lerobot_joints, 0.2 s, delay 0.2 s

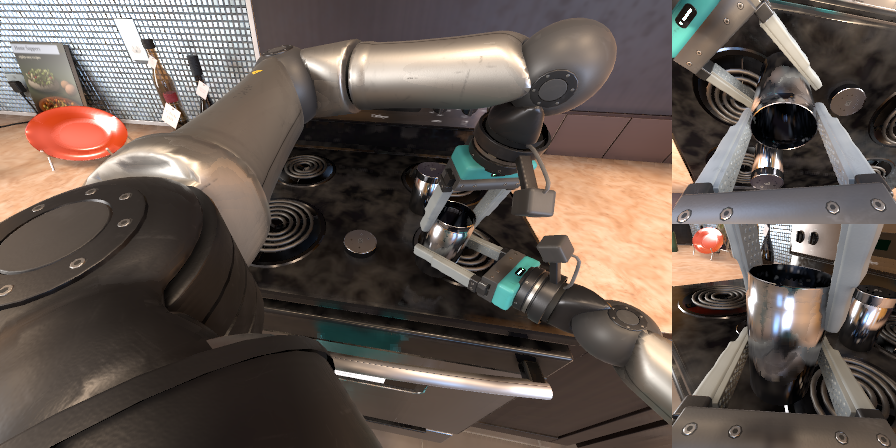R joints 62 18 -85 88 -40 23 -80, 378 223 1002, -4 98 -17, 100 4 0, 65. L joints 95 53 -83 118 85 -106 123, 380 213 1053, 13 22 -97, -86 51 0, 63. Torso joints 268. Camera 58 68 1325, 43 60 -67, 82 -58 0
{"right_j1.pos": 61.5, "right_j2.pos": 18.2, "right_j3.pos": -84.9, "right_j4.pos": 87.9, "right_j5.pos": -40.1, "right_j6.pos": 23.1, "right_j7.pos": -79.7, "right_grip.pos": 81, "left_j1.pos": 94.8, "left_j2.pos": 52.9, "left_j3.pos": -82.8, "left_j4.pos": 118.4, "left_j5.pos": 85.3, "left_j6.pos": -106.5, "left_j7.pos": 122.6, "left_grip.pos": 79, "t1.pos": 268.5}

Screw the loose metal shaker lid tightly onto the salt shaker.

{"right_j1.pos": 61.5, "right_j2.pos": 18.2, "right_j3.pos": -84.9, "right_j4.pos": 87.9, "right_j5.pos": -40.1, "right_j6.pos": 23.1, "right_j7.pos": -79.8, "right_grip.pos": 68, "left_j1.pos": 94.8, "left_j2.pos": 52.9, "left_j3.pos": -82.8, "left_j4.pos": 118.4, "left_j5.pos": 85.3, "left_j6.pos": -106.5, "left_j7.pos": 122.6, "left_grip.pos": 100, "t1.pos": 268.5}
